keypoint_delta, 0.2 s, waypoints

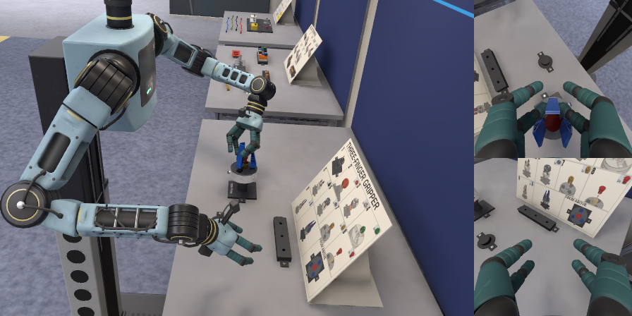R 57 698 784, 62 64 46, 59 0 -81, 60, tips 19 -38 131, 19 38 131, -19 38 131, -19 -38 131. L 47 661 1185, -30 81 -50, -85 1 53, 28, tips 18 22 131, 19 -22 131, -19 -15 130, -19 15 130. Base. Camera 837, 3 50 87, 100 -6 0

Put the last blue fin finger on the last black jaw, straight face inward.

R501500499502500497497500505t500500500i500500500m500500500r500500500 L500506500496500502504500498t500500500i500500500m500513495r500487495 B500500500
